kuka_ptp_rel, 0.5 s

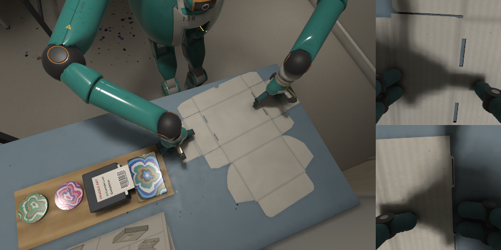R joints 69 62 -71 87 88 -71 130, 494 -269 -1, -1 11 -99, -1 -99 -11, 42, tips 0 -31 129, 12 28 128, -12 28 128. L joints 86 45 -85 86 -93 73 -30, 500 133 18, 1 0 -100, 0 -100 0, 86, tips 0 52 145, 12 -52 146, -12 -51 147. Torso joints 480. Base. Camera 672 -354 742, -28 20 -94, 47 88 4

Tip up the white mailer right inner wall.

R: PTP_REL {A1 0.73, A2 -0.36, A3 0.22, A4 0.50, A5 0.15, A6 -0.77, A7 0.86}
R: GRIP(47.4)
R: SET_index({index_x 0.0, index_y 2.0, index_z 2.6})
R: SET_middle({middle_x 0.0, middle_y 2.7, middle_z 2.0})
L: PTP_REL {A1 -0.21, A2 -0.26, A3 -0.08, A4 -0.39, A5 -0.22, A6 -0.25, A7 -0.11}
L: GRIP(88.9)
L: SET_thumb({thumb_x 0.0, thumb_y 1.0, thumb_z 0.3})
L: SET_index({index_x 0.0, index_y 1.2, index_z 0.4})
